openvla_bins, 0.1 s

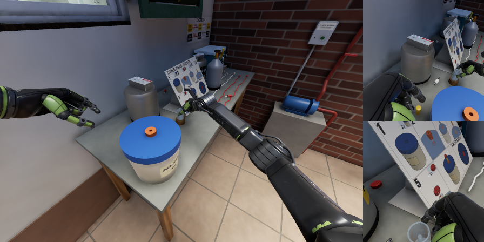R -2 -58 752, -65 48 60, 27 -59 76, 27, tips 15 18 124, 15 76 125, 6 43 74, -10 40 66, -21 39 59. L -243 -13 360, 65 49 58, 23 60 -77, 29, tips 15 -17 124, 15 -78 126, 6 -44 74, -10 -40 66, -22 -39 59. Base. Head -5 38. Camera 509, 0 -78 -62

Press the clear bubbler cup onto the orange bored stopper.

128 128 128 128 128 128 56 128 129 128 128 127 128 128 128 128 128 128 128 128 128 128 128 128 128 128 128 128 77 128 128 128 128 128 128 128 128 128 128 128 128 128 128 128 128 128 128 128 128
